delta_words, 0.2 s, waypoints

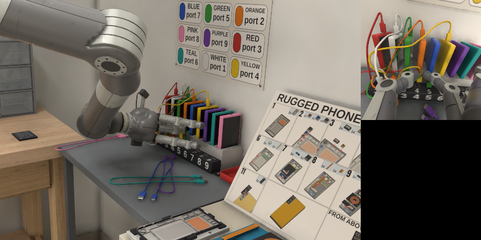R 5 388 1211, 81 22 55, 58 -8 -81, 7, tips 0 -17 176, 30 125 157, 0 14 178, -30 123 159. Base. Camera 473, 1 29 96, 100 -4 0

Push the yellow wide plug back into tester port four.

R right 5 down 4 away 3 tipaway 8 ccw 2 tipright 6t500500500i500500500m500501500r500503498 B500500499
